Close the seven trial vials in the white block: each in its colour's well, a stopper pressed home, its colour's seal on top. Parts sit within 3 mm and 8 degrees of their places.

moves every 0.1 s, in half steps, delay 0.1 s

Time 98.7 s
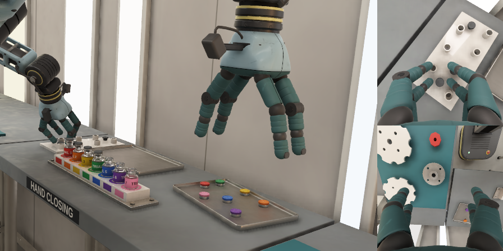C510 R523527398500600500429500571112t519434631i519566631m481566631r481434631e468473344 L417572576513587548596500474022t519519632i519481631m481480631r481519631e339493552

Lt500494500i500506500m500505500r500494500
Lt500494500i500506500m500505500r500494500
Lt500494500m500501500r500496500
Lt500494499i500506499r500499499
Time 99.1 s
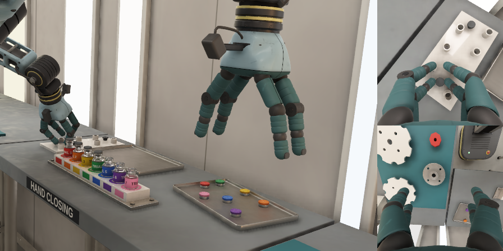C510 R523527398500600500429500571112t519434631i519566631m481566631r481434631e468473344 L417572576513587548596500474007t519511632i519487631m481484632r481516632e339493552

Lt500494500i500506500
Li500505500
Lt500497500i500505500
Lt500497498i500504498m500505498r500494498
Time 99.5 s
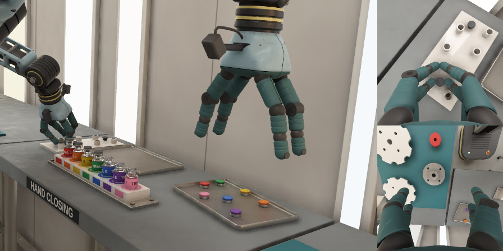C510 R523527398500600500429500571112t519434631i519566631m481566631r481434631e468473344 L417572576513587548596500474000t519506632i519492632m481484631r481517631e339493552

Li500504497m500506498r500493498
Lt500496498i500505497m500507498r500492498
L497498500
L496490499
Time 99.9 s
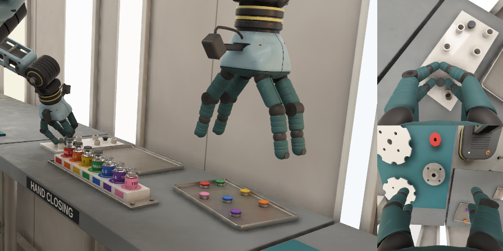C510 R523527398500600500429500571112t519434631i519566631m481566631r481434631e468473344 L417572576513587548596500474000t519505631i519493631m481485631r481516631e339493552

L502474491500502500500
L513454475500508500500
L529442447497516500500
L547442420497522500500
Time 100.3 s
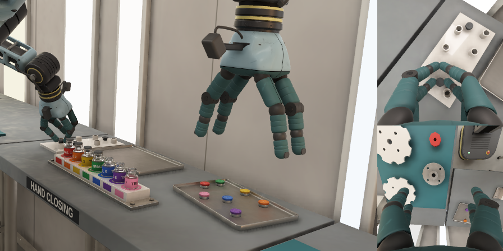C510 R523527398500600500429500571112t519434631i519566631m481566631r481434631e468473344 L418568574514587547596500472000t519505631i519493631m481485631r481515631e339492551

L561448398496526502500e548476506
Re503504500 L569458387496528502500e565476503
L572464379496528502500
L572472376499528502500t500497498i500504498
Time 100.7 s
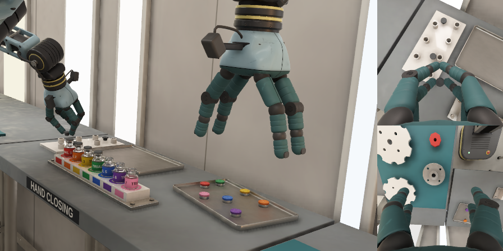C510 R523527398500600500429500571112t519434631i519566631m481566631r481434631e469473344 L428560559520588544591500459000t519505631i519493631m481485631r481515631e348488552

L572474376500528500500
L572478376498530499500t500498499
L570482375498528499500t500498499e599488484
L571484374498528499500
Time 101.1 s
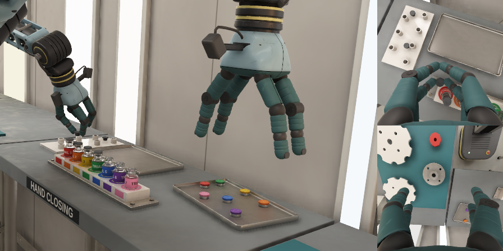C510 R523527398500600500429500571112t519434631i519566631m481566631r481434631e468474344 L440556539526588540584500445000t519505631i519492631m481485631r481515631e362487551

L571486374500528500500
L571488374501530498500
L571492374500530497500
L570496375501530496500
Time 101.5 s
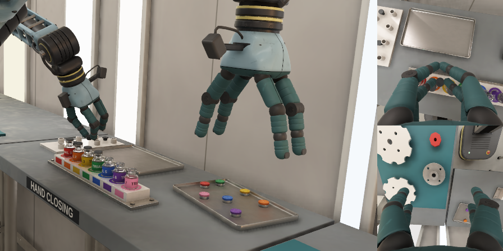C510 R523527398500600500429500571112t519434631i519566631m481566631r481434631e468474344 L452554519532588536574501433000t519505631i519492631m481485631r481515631e380486546

L565500382501526496500
L557506396501524496500t500498499
L543510422501518496500
L525514453i500503498
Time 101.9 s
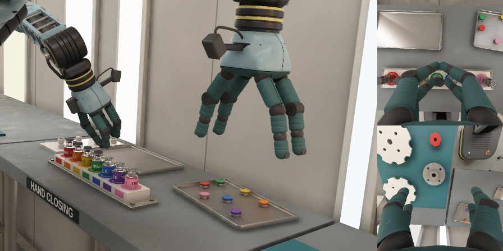C510 R523527398500600500429500571112t519434631i519566631m481566631r481434631e468474344 L463554500538587532564500423000t519505631i519493631m481485631r481515631e393488537

L510512480
hold
hold
L497500500
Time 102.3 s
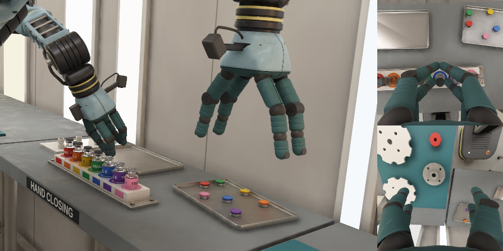C510 R523527398500600500429500571112t519434631i519566631m481566631r481434631e468474344 L465556496540587530561500421000t519505631i519492630m481485631r481515631e395489536

hold
hold
L499502502
L500504503
L500510503
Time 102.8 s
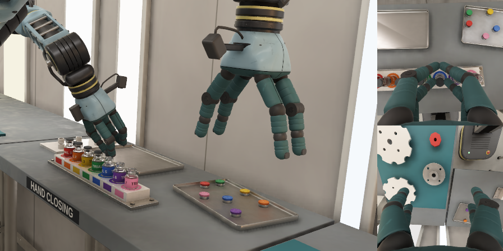C510 R523527398500600500429500571112t519434631i519566631m481566631r481434631e468474344 L465557496540587530561500421000t519505630i519492630m481485631r481515631e395489536

L500512503
L499514502t500502500i500500499m500505499r500495499
L497512500t500509500i500493500m500501499r500499499
Lt500513501i500489501m500498500r500502500
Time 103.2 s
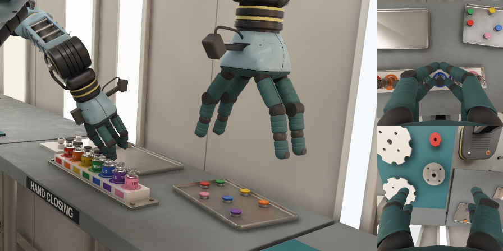C510 R523527398500600500429500571112t519434631i519566631m481566631r481434631e468474344 L466559497540587530561500421001t519508631i519491630m481484631r481516632e396490536

hold
Lm500498500r500502500
Lt500502500m500499500
hold
